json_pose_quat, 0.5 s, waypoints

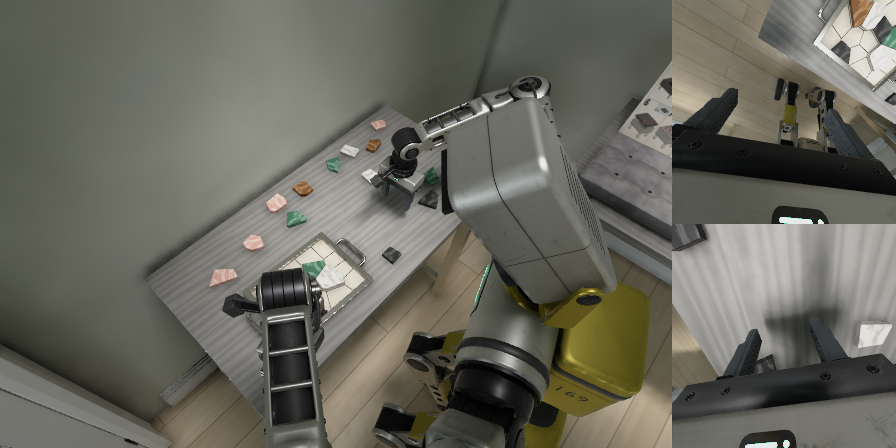R 365 -329 856, 0 0 -100, 98 -22 0, 61. L 339 218 1081, 0 0 -100, 0 -100 0, 110. Base. Camera 179 394 1766, 26 -51 -82, -89 -46 0
{"right": {"position": [0.365, -0.329, 0.856], "rotation": [0.002, -0.780, -0.626, -0.002], "gripper": 0.061}, "left": {"position": [0.339, 0.218, 1.081], "rotation": [0.001, 1.000, 0.001, 0.000], "gripper": 0.110}, "base": [0.000, 0.000, 0.000]}

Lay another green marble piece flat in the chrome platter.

{"right": {"position": [0.313, -0.489, 0.850], "rotation": [0.002, -0.814, -0.581, 0.002]}}
